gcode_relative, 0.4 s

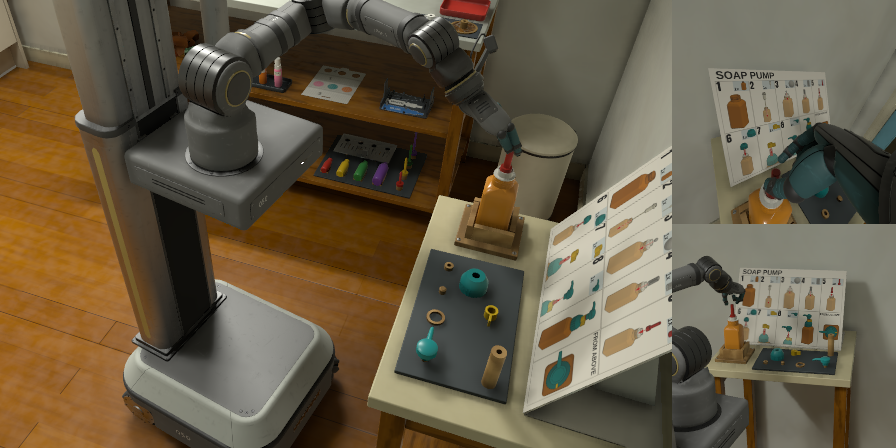R 559 148 207, 37 43 -82, 73 -68 -3, 14, tips 13 21 104, 13 58 105, 5 37 59. Base. Camera 711 -759 812, -34 65 -68, 87 49 3

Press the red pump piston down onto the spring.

G91 G1 X-3.5 Y3.5 Z6.2 A-5.3 B4.3 C-0.2 S13.8
M100 (middle) 0.1 -0.1 2.8
